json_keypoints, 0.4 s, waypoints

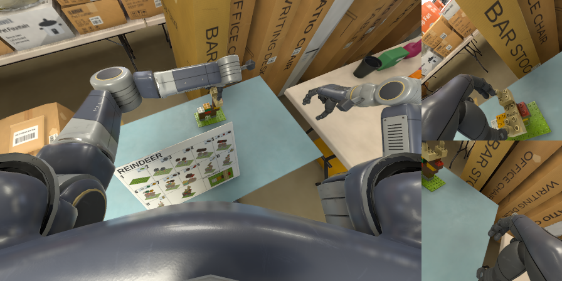R 443 -399 1018, 0 0 -100, 94 34 0, 61, tips 15 8 124, 24 85 126, 6 84 125, -10 40 66, -21 39 59. L 561 -17 987, 1 0 -100, -90 -44 -1, 65, tips 15 -6 125, 23 -85 126, 6 -88 126, -10 -40 66, -22 -39 59. Base. Head 0 66. Camera 93 -2 1507, 40 0 -91, 0 -100 0
{"right": {"points": [443.3, -399.2, 1138.3, 404.7, -412.9, 1018.4, 481.0, -385.5, 1018.1], "thumb": [15.4, 8.4, 124.4], "index": [23.7, 84.6, 125.6], "middle": [6.2, 84.4, 125.3], "ring": [-9.8, 40.4, 66.0], "little": [-21.2, 38.6, 59.1]}, "left": {"points": [559.5, -17.4, 1106.9, 522.8, -35.6, 986.4, 599.3, 1.6, 987.5], "thumb": [15.1, -6.0, 124.5], "index": [23.4, -84.6, 125.8], "middle": [6.2, -87.6, 125.5], "ring": [-10.1, -40.1, 66.0], "little": [-21.6, -38.7, 59.3]}, "base": [0.0, 0.0, 0.000], "head": [0.000, 1.152]}

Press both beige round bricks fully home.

{"right": {"points": [443.2, -398.9, 1138.0, 404.7, -412.7, 1018.2, 480.9, -385.3, 1017.9], "thumb": [15.3, 8.7, 124.4], "index": [23.7, 84.7, 125.6], "middle": [6.3, 84.3, 125.4], "ring": [-9.9, 40.2, 65.9], "little": [-20.8, 38.9, 59.5]}, "left": {"points": [559.9, -17.4, 1119.8, 526.2, -32.7, 999.4, 596.2, -1.3, 1000.3], "thumb": [15.1, -11.0, 124.5], "index": [23.4, -83.7, 125.8], "middle": [6.2, -84.1, 125.5], "ring": [-10.2, -40.2, 66.0], "little": [-21.3, -38.6, 59.2]}, "base": [-0.1, 0.1, 0.000]}
